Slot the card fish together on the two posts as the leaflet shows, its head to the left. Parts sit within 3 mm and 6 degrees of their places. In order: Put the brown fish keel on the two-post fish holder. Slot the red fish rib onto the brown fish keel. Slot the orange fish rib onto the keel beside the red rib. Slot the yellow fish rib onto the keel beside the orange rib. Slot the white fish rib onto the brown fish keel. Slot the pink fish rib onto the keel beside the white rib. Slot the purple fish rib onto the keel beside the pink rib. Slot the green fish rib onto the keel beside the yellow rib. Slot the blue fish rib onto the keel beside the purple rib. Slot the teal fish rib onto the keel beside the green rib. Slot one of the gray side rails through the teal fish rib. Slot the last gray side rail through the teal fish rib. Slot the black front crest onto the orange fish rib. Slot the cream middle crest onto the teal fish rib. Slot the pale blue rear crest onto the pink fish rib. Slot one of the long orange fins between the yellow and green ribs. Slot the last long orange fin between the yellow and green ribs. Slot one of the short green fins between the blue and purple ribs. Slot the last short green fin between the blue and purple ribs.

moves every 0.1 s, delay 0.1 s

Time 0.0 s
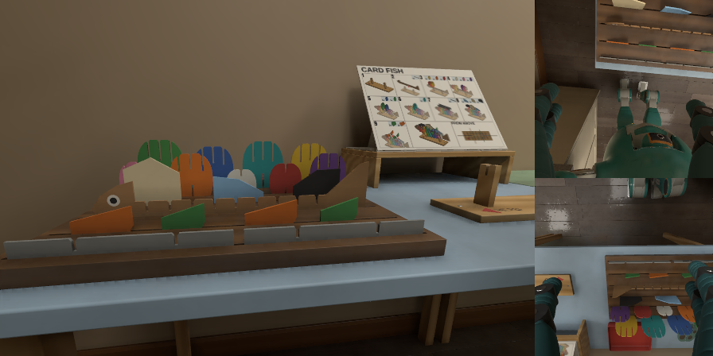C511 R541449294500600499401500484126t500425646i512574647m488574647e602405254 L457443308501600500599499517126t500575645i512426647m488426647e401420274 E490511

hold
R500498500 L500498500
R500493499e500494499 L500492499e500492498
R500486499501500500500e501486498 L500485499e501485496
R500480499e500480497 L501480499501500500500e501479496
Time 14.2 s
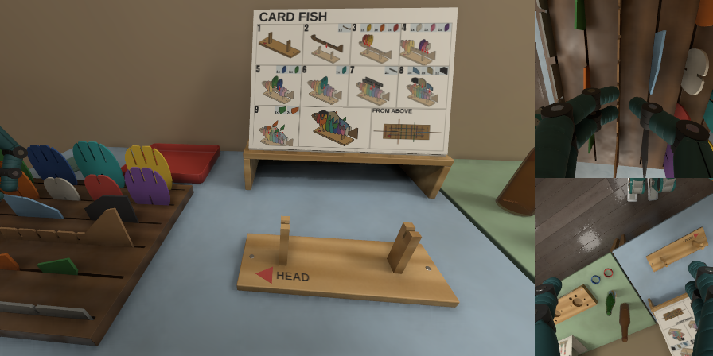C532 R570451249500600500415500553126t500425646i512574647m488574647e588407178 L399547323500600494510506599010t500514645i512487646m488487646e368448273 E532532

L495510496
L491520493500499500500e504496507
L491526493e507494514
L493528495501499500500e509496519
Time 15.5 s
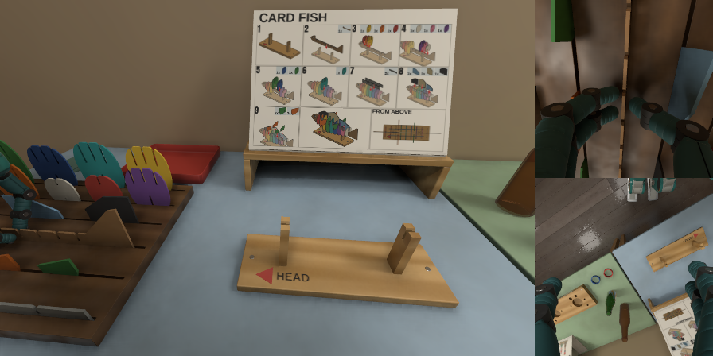C532 R570451249500600500415500553126t500425646i512574647m488574647e588407178 L395566320499600494509506599010t500514645i512487646m488487646e373448284 E532532

hold
Lt500495500i500505500m500505500
Lt500495500i500505500m500505500
Lt500499500i500501500m500501500
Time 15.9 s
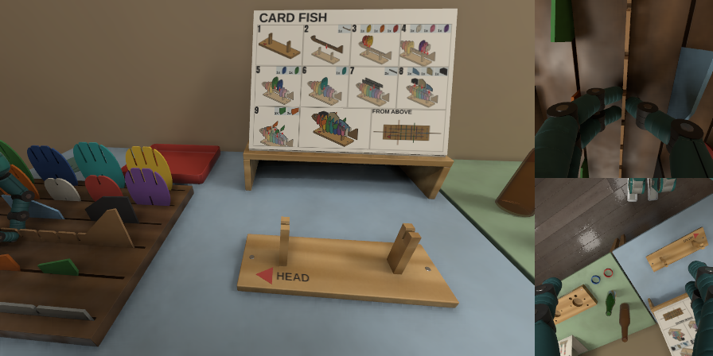C532 R570451249500600500415500553126t500425646i512574647m488574647e588407178 L395566320499600494509506599001t500509646i512492647m488492647e373448284 E532532

Lt500494497i500504498m500504498
L500495500t500489494i500508496m500508496
L500485500t500486492i500511494m500511494
L502472501t500487493
L506463502t500487493i500511495m500511495
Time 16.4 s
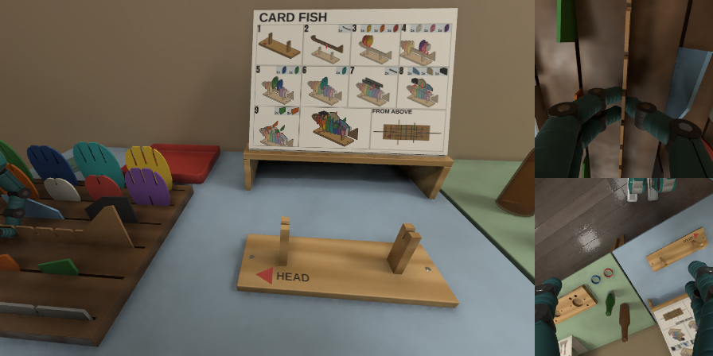C532 R570451249500600500415500553126t500425646i512574647m488574647e588407178 L395561319499600494509506599000t500508645i512493646m488493646e371446279 E532532

L517464505t500487494
L532472510
L543481514
L548487515
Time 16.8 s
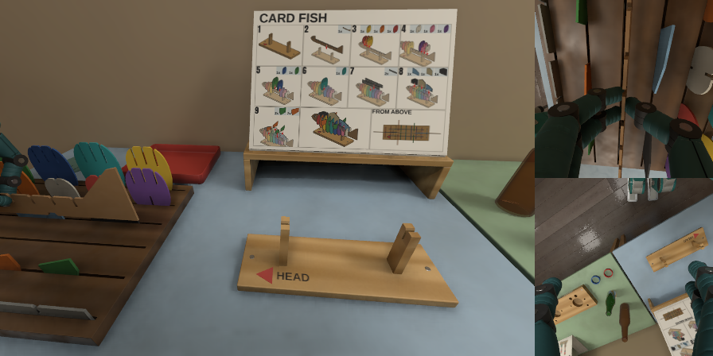C532 R570451249500600500415500553126t500425646i512574647m488574647e588407178 L403548322500600495509505599000t500508645i512493646m488493646e370445276 E532532

L549489515
L548489514
L548490512
L550491510
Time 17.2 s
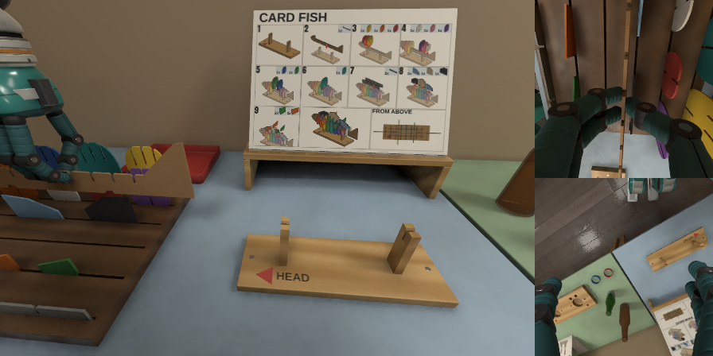C532 R570451249500600500415500553126t500425646i512574647m488574647e588407178 L424543328499600494509506599000t500508645i512493646m488493646e376447289 E532532

L551492506500500500500
L551493503
L550494499e532501529
L550495496e536500528
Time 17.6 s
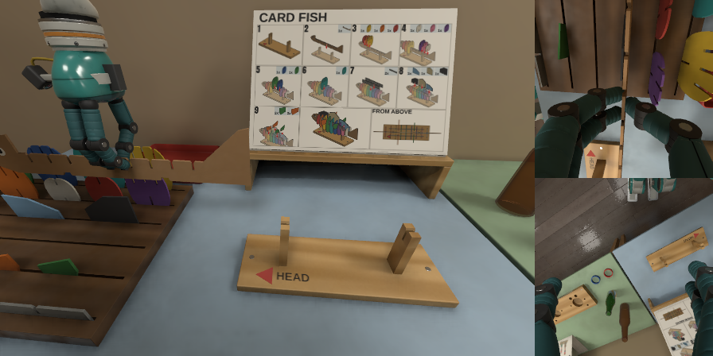C532 R570451249500600500415500553126t500425646i512574647m488574647e588407178 L450539331499600494508506599000t500508645i512493646m488493646e391449306 E532532

L551496493e537500526
L550496490
L549498488
L549499486
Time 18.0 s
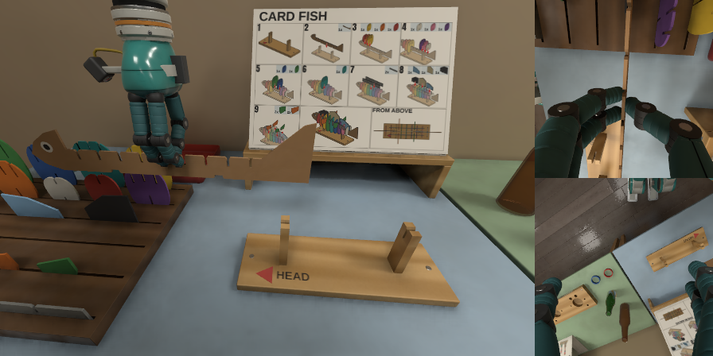C532 R570451249500600500415500553126t500425646i512574647m488574647e588407178 L472537327499600494508506599000t500508645i512493646m488493646e408448316 E532532

L549499484
L548500483
L549500483500500500500e548501511
L548500483e549500508
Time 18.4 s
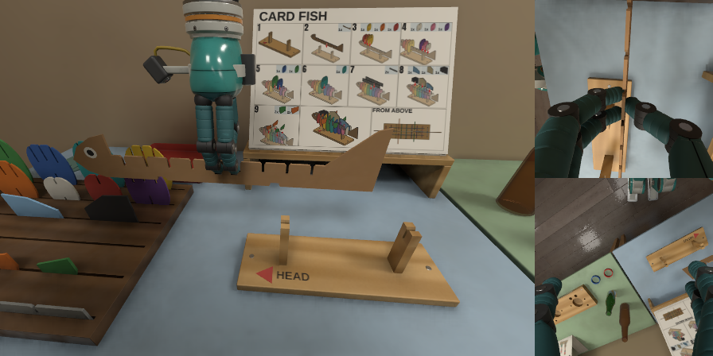C532 R570451249500600500415500553126t500425646i512574647m488574647e588407178 L494537320499600494508506599000t500508645i512493646m488493646e428450323 E532532

L548499482
L548501482
L548500483
L547500483
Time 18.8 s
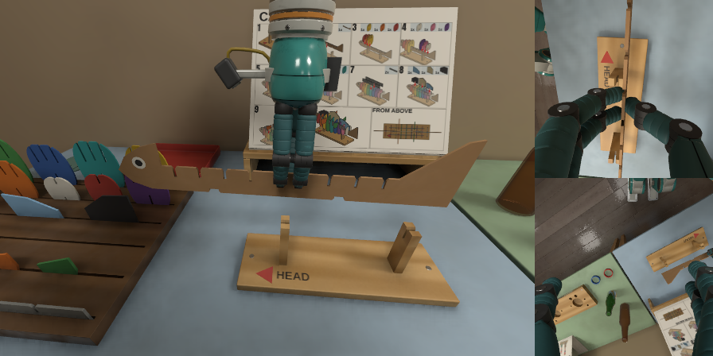C532 R570451249500600500415500553126t500425646i512574647m488574647e588407178 L513537313499600494508506599000t500508645i512493646m488493646e444451324 E532532

L542501485
L532502488
L520504493
L509507497
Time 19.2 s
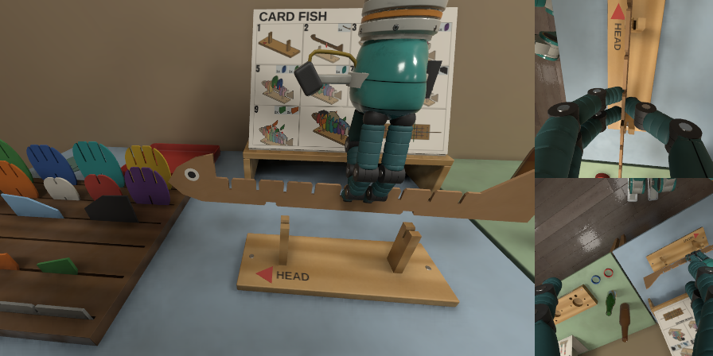C532 R570451249500600500415500553126t500425646i512574647m488574647e588407178 L532537306499600494508506599000t500508645i512493646m488493646e464455322 E532532

L502507499
L500504500
hold
hold
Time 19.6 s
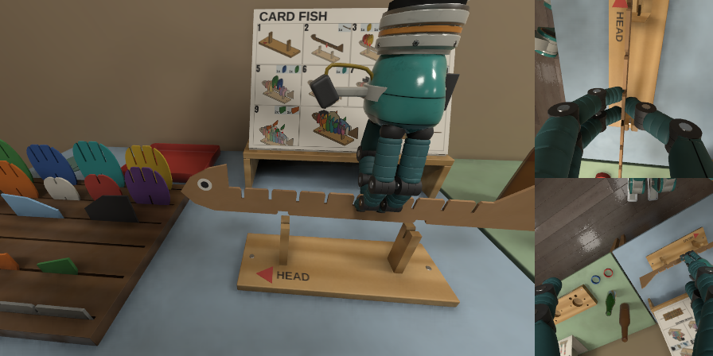C532 R570451249500600500415500553126t500425646i512574647m488574647e588407178 L534539305500600494508506599000t500508645i512493646m488493646e465456321 E532532

L501504503499500500500
L502508507
L502510507499500499500
L502510504
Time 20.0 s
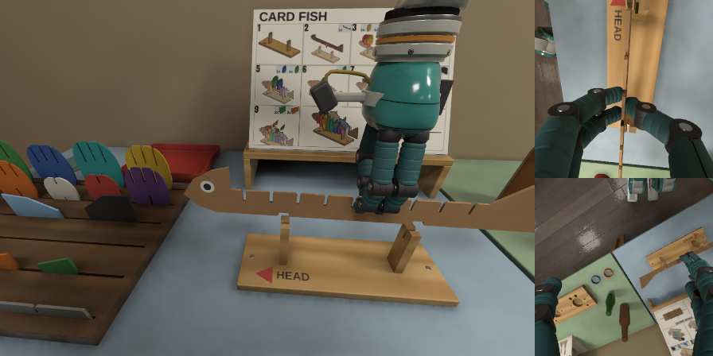C532 R570451249500600500415500553126t500425646i512574647m488574647e588407178 L534541307499600493508507599000t500508645i512493646m488493646e465457322 E532532

L501511502
L501511500
L500511500
L500512500e503504499
